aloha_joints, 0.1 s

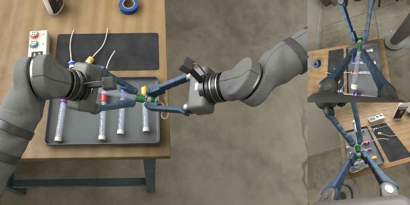R joints 93 36 -111 127 42 -44 -105, 478 52 144, 43 66 -61, 85 -52 4, 17. L joints 62 47 -60 103 -103 89 -111, 505 103 154, -7 -65 -76, -75 54 -39, 13. Camera 168 188 903, 36 -16 -92, -41 -91 0
[1.076, 0.820, -1.041, 1.794, -1.803, 1.546, -1.931, 0.11, 1.619, 0.620, -1.943, 2.219, 0.725, -0.763, -1.829, 0.14]

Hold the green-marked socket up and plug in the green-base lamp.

[1.069, 0.811, -1.043, 1.818, -1.812, 1.534, -1.900, 0.00, 1.618, 0.619, -1.943, 2.218, 0.725, -0.763, -1.829, 0.00]
